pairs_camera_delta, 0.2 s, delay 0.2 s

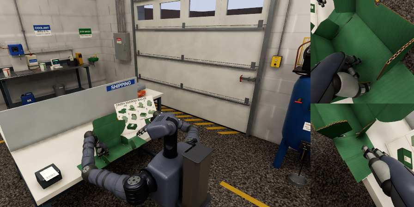R -58 285 1600, 15 93 35, -96 4 29, 29, tips 55 104 75, 27 144 97, 4 153 102, -17 145 97, -40 123 85. L -413 405 1430, -20 93 31, -72 8 -69, 25, tips 16 -35 126, 21 -105 124, 5 -46 104, -13 -107 121, -29 -105 102. Base. Camera 1739, -2 -92 -38

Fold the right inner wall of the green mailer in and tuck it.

R: position x=+48 y=+24 z=+26 rotation rx=+0.4 ry=-14.4 rz=+8.5 thumb thumb_x=+0 thumb_y=+0 thumb_z=+0 index index_x=+0 index_y=+0 index_z=+0 ring ring_x=+0 ring_y=+0 ring_z=+0 little little_x=+0 little_y=+1 little_z=+1 | L: position x=-3 y=+12 z=+4 rotation rx=-1.5 ry=-1.1 rz=+0.9 grip=-15 thumb thumb_x=+1 thumb_y=-22 thumb_z=-8 index index_x=+0 index_y=-1 index_z=+0 middle middle_x=+1 middle_y=+8 middle_z=-4 ring ring_x=+0 ring_y=+0 ring_z=+0 little little_x=+0 little_y=-1 little_z=-1 | base forward=+0 left=+0 turn_left=+0.0
